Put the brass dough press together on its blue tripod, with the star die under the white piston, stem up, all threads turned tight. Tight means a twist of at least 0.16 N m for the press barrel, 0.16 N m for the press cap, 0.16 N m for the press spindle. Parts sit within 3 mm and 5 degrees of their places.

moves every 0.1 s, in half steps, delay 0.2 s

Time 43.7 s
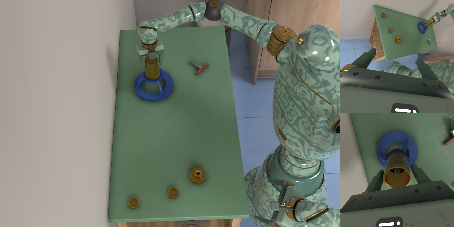C553 R468883606500600499592500538074e539819624 L564825410450567554539462584110e650829390

R502500501500502500500
hold
hold
hold
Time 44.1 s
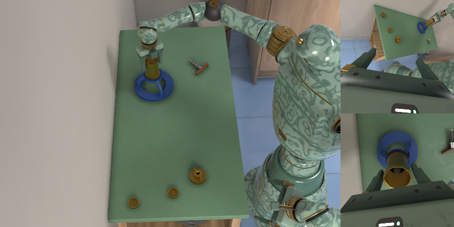C553 R468883606500600499588500547074e538819623 L564825410450567554539462584110e650829390

R501498498500506500500
R501498498500542500500
R501498498500582500500
R500498500500600500500e498500499
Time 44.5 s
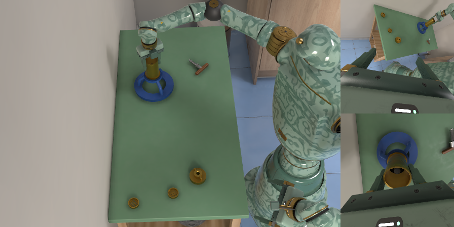C553 R468883606500600500589500545059e539819624 L564825410450567554539462584110e650829390

R500498500500600500500
R500498500500594500500
R500498500500584500500
R500498500500572500500
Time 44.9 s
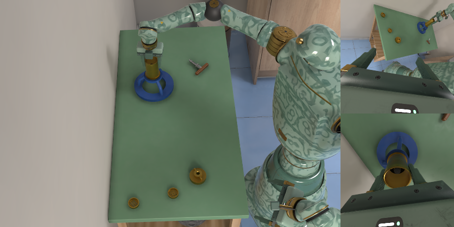C553 R469883606500600500595500470059e539820624 L564825410450567554539462584110e650829390

R500498500500562500500
R500498500500552500500
R500498500500542500500
R500498500500532500500
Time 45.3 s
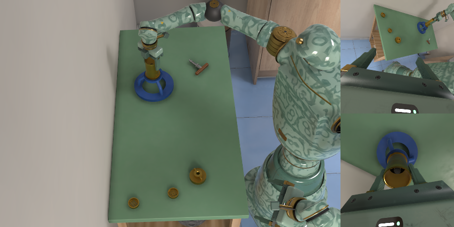C553 R469883606499600500568500427059e539821624 L564825410449567554539462584110e650829390

R500498500500522500500
hold
R500498500500504500500
hold
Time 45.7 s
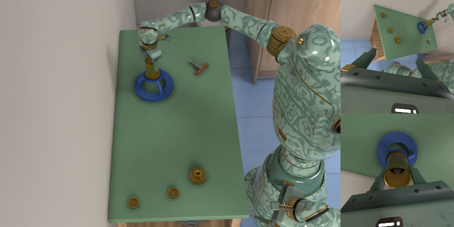C553 R469883606499600500553500415059e539821624 L564825410450567554539462584110e650829390

hold
R500498500500502500517
R500496500
hold
hold
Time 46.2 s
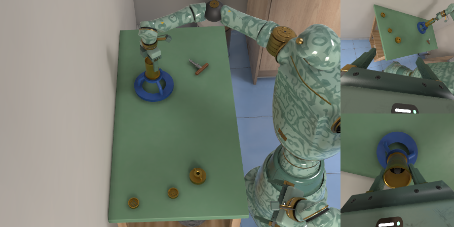C553 R469883606499600500552500414075e539821624 L564825410450567554539462584110e650829390

hold
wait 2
R502478501
R502452501500498500500
R504422498500484500500e503460499
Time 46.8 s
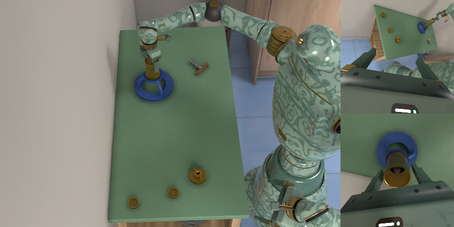C553 R469881606499600500551500414076e539820624 L563825410450567554539462584110e650829390

R505402492500466500500
R511398472500440500500
R520410451501418498503
R530436426503404499500
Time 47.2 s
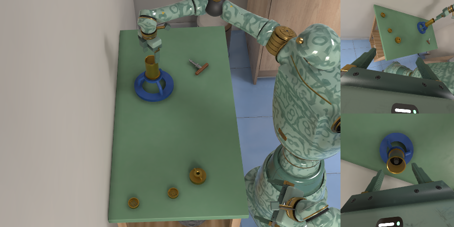C553 R469864604499600499566500425076e540814624 L564825410450567554539462584110e650829391

R536466409503400499500
R541492398501402498500
R543510392498404499504
R543524392498408499500
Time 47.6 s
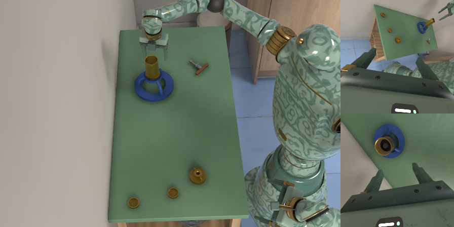C553 R477853584499600501600501496079e539805621 L564825410450567554539462584110e650829390

R543534394498414499500
R542540396498418499500
R542544396498422499504
R539548397500426500500e474506445
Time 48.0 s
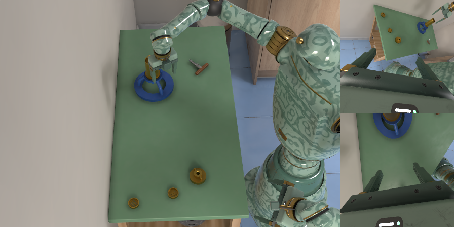C553 R486859561500600500581500559083e535806614 L564825410450567554539462584110e650829391

R539550397498426499500e474506437
R540550399498426499500
R540550399498428499504
R538550398498428499500
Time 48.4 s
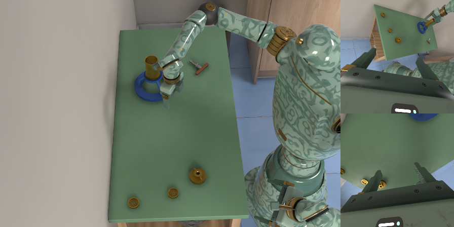C553 R493869541500600501542500591087e531807604 L564825410450567554539462584110e650829390

R539550397497428501500
R539550397497428501500
R538552398498428499504
R538552398498428499500
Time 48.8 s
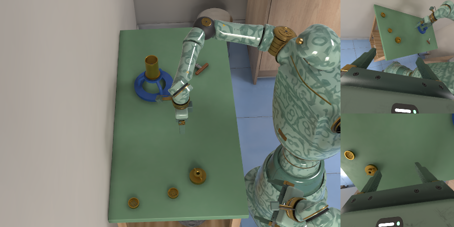C553 R502880519500600500489500599091e526811588 L564825410450567554539462584110e650829390

R539550397497428501500
R538550398497428501500
R537552404499430502503
R530556422500438500500
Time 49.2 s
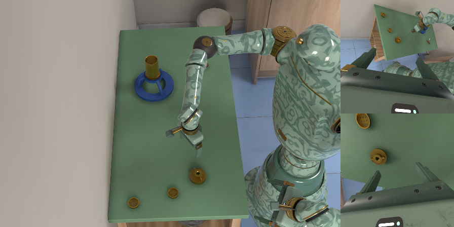C553 R510891496500600500438500579095e526817567 L564825410450567554539462584110e650829390

R520556444498450499500
R509546472497470501500
R501534491497488501500
R500518500
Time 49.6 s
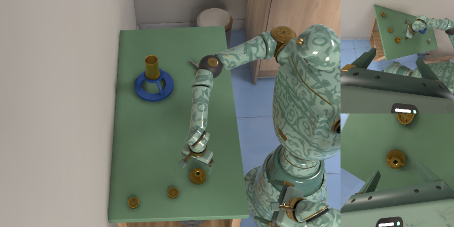C553 R516903481500600501410500544098e531826548 L564825410450567554539462584110e650829390

R500506500
hold
hold
hold
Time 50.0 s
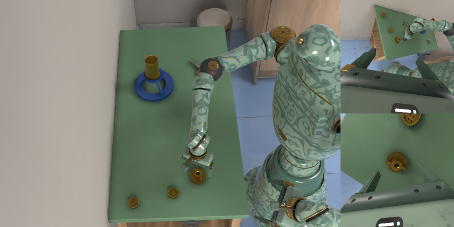C553 R516906481500600500410500543098e532828548 L564825410450567554539462584110e650829390

R500516500
R501534498499500502494
R502546497
R501548498498500499488
R501540498
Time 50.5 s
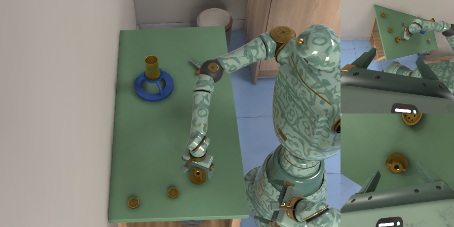C553 R516911480500600500410500543092e532832547 L564825410450567554539462584110e650829390

R500530500499500502500
R502516501
hold
hold
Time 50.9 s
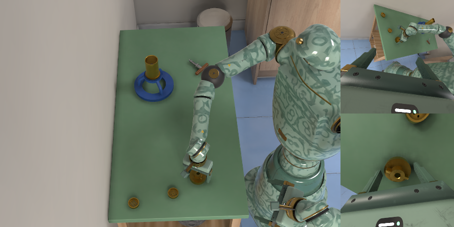C553 R516919480500600499410500543086e533836546 L564825410450567554539462584110e650829390

hold
R500500500500500500473
hold
hold
hold
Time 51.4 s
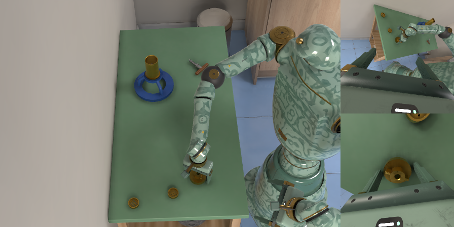C553 R516919480500600499410500543069e534837546 L564825410450567554539462584110e650829390

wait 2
R501478503500498500500
R498456511500496500500
R487438534500488500500
R478430562500480500500
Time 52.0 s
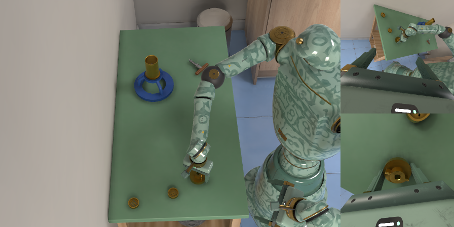C553 R516916480499600499409500542069e532834547 L563825410450567554539462584110e650829390

R469436587501478498500
R464448598501478498500
R462454605501478498500
R462456605501476498500
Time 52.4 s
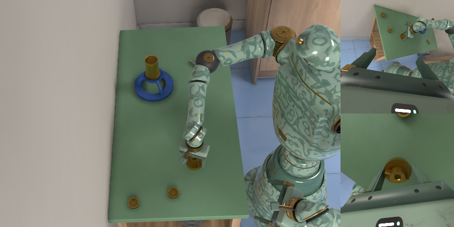C553 R510903495499600499404500529069e526823565 L564825410449567554539462584110e650829390

R462456605500476500500
R461456606500478500500
R461456606503478499500
R461456603503476499500
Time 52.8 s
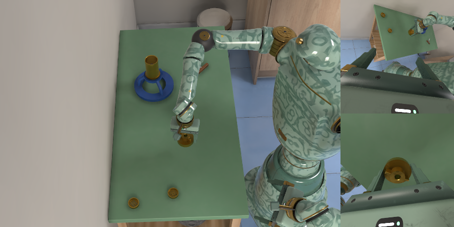C553 R502894517499600498401500512069e526816586 L564825410449567554539462584110e650829390

R462456605501476498500
R462456605500478500500
R460458605500478500500
R460458605500476500500
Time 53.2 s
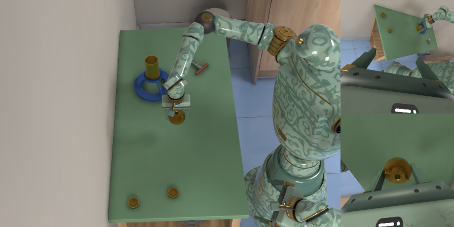C553 R495886537500600499400500497069e528811599 L564825410449567554539462584110e650829390

R460456605502476501500
R461456603503478499500
R461456603501478498500
R460456605500478500500
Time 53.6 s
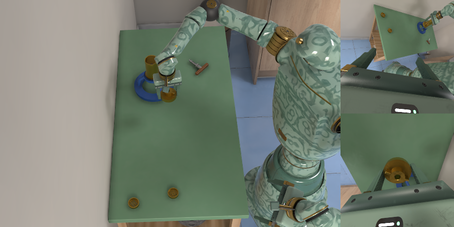C553 R485876563500600499403499478069e536808616 L564825410450567554539462584110e650829390

R460456605502476501500
R460458605502476501500
R461464603502476501500
R461474599502476501500e500514507
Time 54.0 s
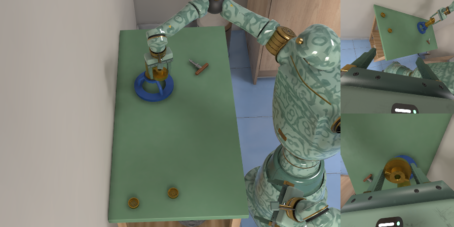C553 R477867585500600499408500461069e540806622 L564825410449567554539462584110e650829390

R470500578500478500500
R482528553500482500500
R490534527502490501500
R497526508
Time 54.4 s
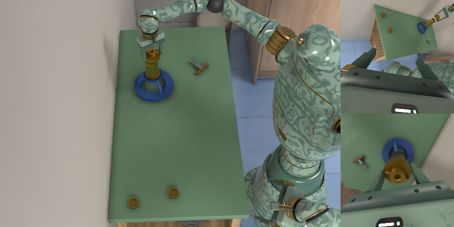C553 R470864603500600498415500448069e540808623 L564825410449567554539462584110e650829390

R502512501
hold
hold
hold
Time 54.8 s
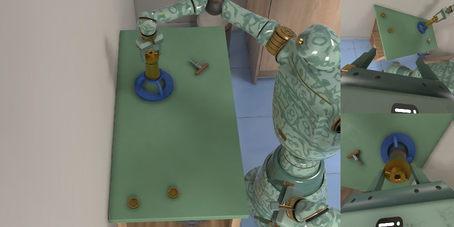C553 R469870606500600499417500444069e540811623 L564825410450567554539462584110e650829390

hold
R499500497
R501504496
R499506494
R499508497
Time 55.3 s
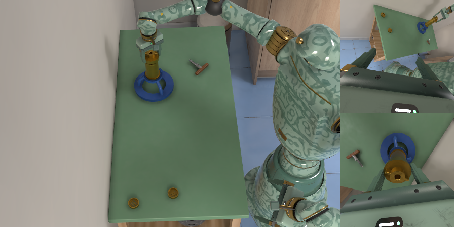C553 R469871606500600499417500444069e539811623 L564825410450567554539462584110e650829390

R501508498
R503508499
R502508501
R502506501
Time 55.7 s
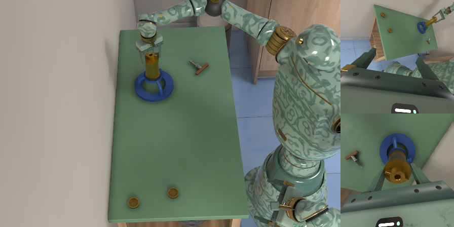C553 R469873605500600499417500444069e539812623 L564825410450567554539462584110e650829390

hold
hold
R500500500500548500500
R498500499500596500500
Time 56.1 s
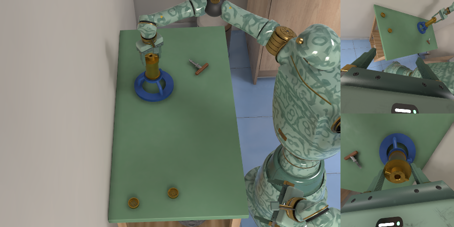C553 R469874605500600499417500444069e539813623 L564825410450567554539462584110e650829390

R498500499500614500500
R500500500500614500500
R500500500500616500500
R499500502500616500500
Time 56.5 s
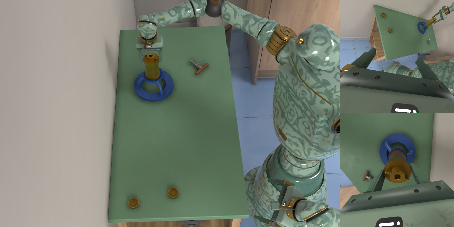C553 R468874605499600499402500519069e539814623 L564825410450567554539462584110e650829390

R499500502500616500500
R500500500500616500500
R502500501500616500500e501498503
R502500501500614500500
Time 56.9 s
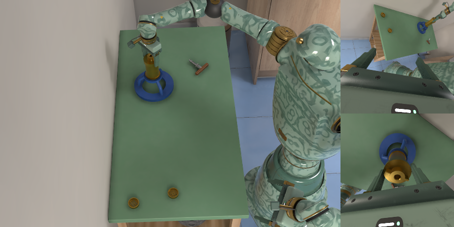C553 R468874605499600499452500588069e539815623 L564825410450567554539462584110e650829390

R502500501498616499500
R502500501498616499500
R502500501498616499500
R503500499498616499500
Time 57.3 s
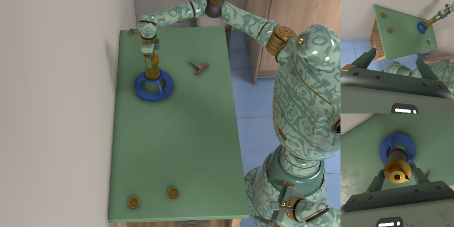C553 R468874606499600500537501593069e539816623 L564825410450567554539462584110e650829390

R503498499500616500500
R503498499500614500500
R503498499499614502500
R503498499499616502500
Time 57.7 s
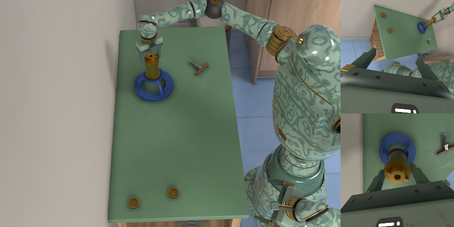C553 R468874606499600500591501542069e539817624 L563825410450567554539462584110e650829390

R501498498499616502500
R501498498499616502500e497500501
R501498498499616502500
R501498498499616502500
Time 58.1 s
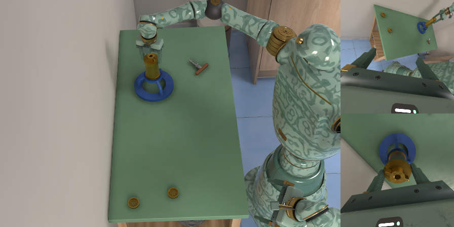C553 R469875606500600500590500457069e539818624 L564825410450567554539462584110e650829390

R499498497499614502500
R499498497499606502500
R499498497500568500500
R499500497500524500514
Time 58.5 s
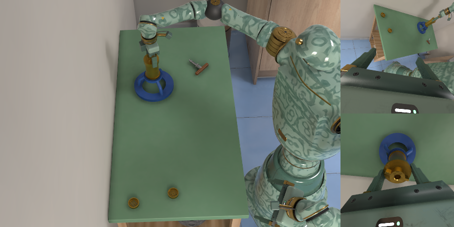C553 R469875606500600500517500401069e539819624 L564825410449567554539462584110e650830390

hold
R500500500
R501498503500500500500
R501498503500492500500
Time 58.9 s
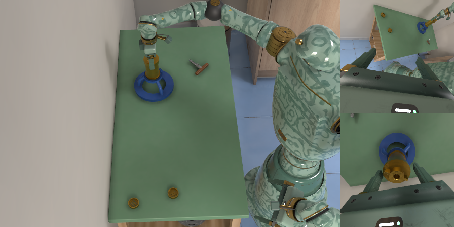C553 R469875605500600500507500400083e539820624 L564825410450567554539462584110e650830390

R500500500499452502500
R498500499499406502500
R499500502500386500500
R500500500500384500500
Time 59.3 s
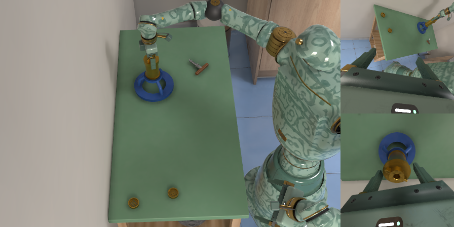C553 R469875605499600499531500405083e539819624 L564825410450567554539462584110e650830390

R500498500500382500500e498490496
R502498501502382501500
R502500501502382501500
R502500501500384500500
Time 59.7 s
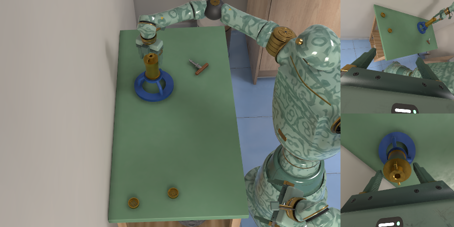C553 R468875606499600500597500474083e539818624 L564825410449567554539462584110e650829390

R500498500500384500500
R500498500500382500500
R501500498500382500500
R501500498500384500500
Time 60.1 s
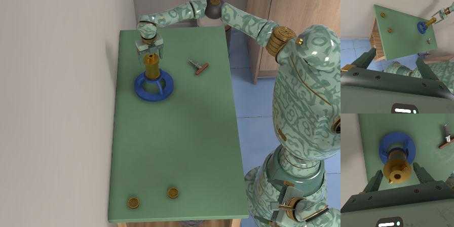C553 R468875606500600500581500559083e539817624 L564825410450567554539462584110e650830390

R500498500500382500500
R501498503500382500500e504488501
R502500501499384502500
R502500501499384502500
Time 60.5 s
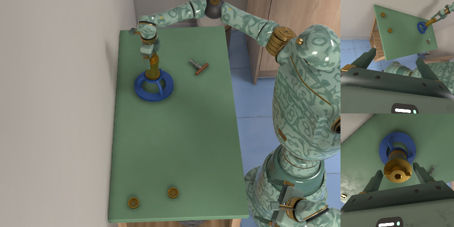C553 R468875605500600500516500599083e539816623 L564825410450567554539462584110e650830390

R502500501500382500500
R500498500500382500500
R500498500500384500500
R502500501500384500500
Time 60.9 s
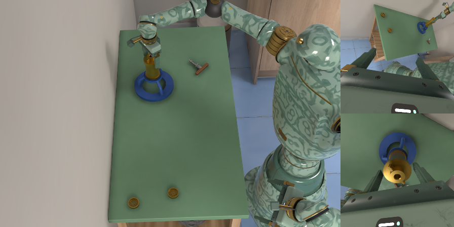C553 R468875606499600499426500568083e539814623 L564825410450567554539462584110e650829390

R502500501500382500500
R500498500500382500500
R500498500500384500500
R502500501500382500500
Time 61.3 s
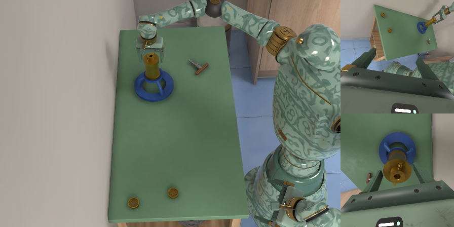C553 R468875606500600500401500486083e539814623 L564825410450567554539462584110e650829390

R502500501500382500500
R501498498500390500500
R501498498500432500500
R502500501500476500475
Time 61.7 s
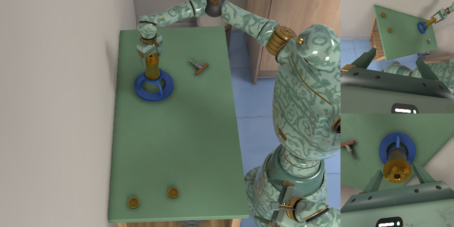C553 R468875606500600500447500415083e539813623 L564825410450567554539462584110e650829390

R502500501
hold
hold
hold
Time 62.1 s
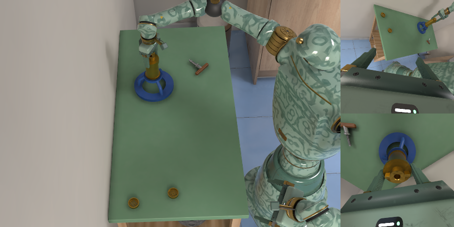C553 R469875606500600500456500410069e539813623 L564825410450567554539462584110e650829390

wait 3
R501500498
hold
hold
R501500498500550500500
R500500500500598500500e501500498
R500500500500616500500
R500500500500618500500
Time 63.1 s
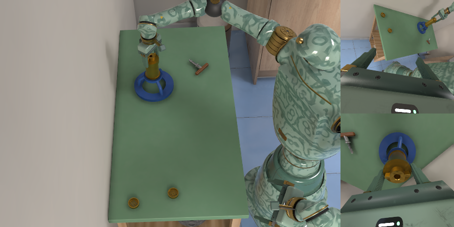C553 R469875606500600500427500432069e539813623 L564825410450567554539462584110e650829390

R500500500500618500500
R500500500500616500500
R500500500500618500500
R500500500500618500500
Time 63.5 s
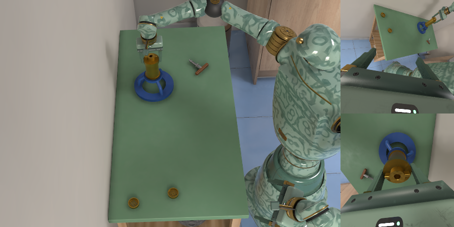C553 R468875606500600500401500513069e539814623 L564825410450567554539462584110e650829390

R500500500500616500500e501496503
R502500501500618500500
R503500499500618500500
R503500499500618500500
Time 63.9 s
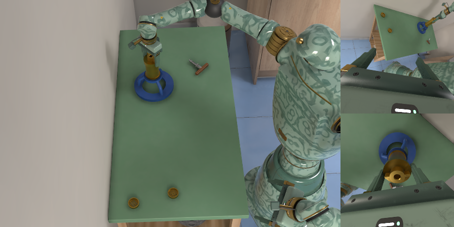C553 R468875606499600500439500579069e539814623 L564825410450567554539462584110e650829390

R503500499500618500500
R503500499500616500500
R501498498500616500500
R501498498500618500500
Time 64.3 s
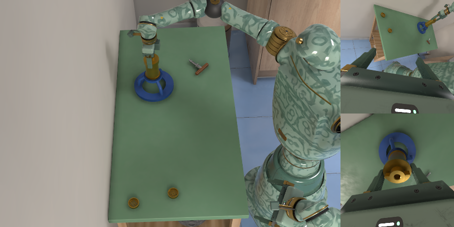C553 R468875606499600500523500597069e539815624 L564825410450567554539462584110e650829390

R501498498500618500500
R501498498500616500500
R501498498500618500500
R501498498500618500500
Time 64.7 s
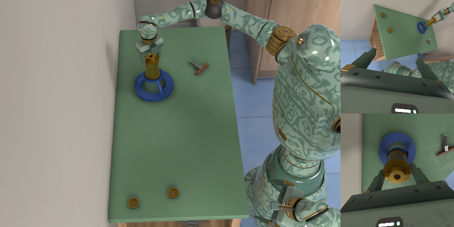C553 R469875606500600500590500544069e539817624 L564825410450567554539462584110e650829390

R501498498500616500500
R501498498499616502500e499500502
R501498498499618502500
R499498497500618500500
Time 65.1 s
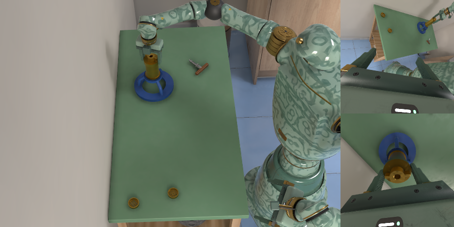C553 R469875606500600500586500449069e539818624 L564825410450567554539462584110e650829390

R499498497500618500500
R499498497499608502500
R499498497499568502500
R500498500500524500515
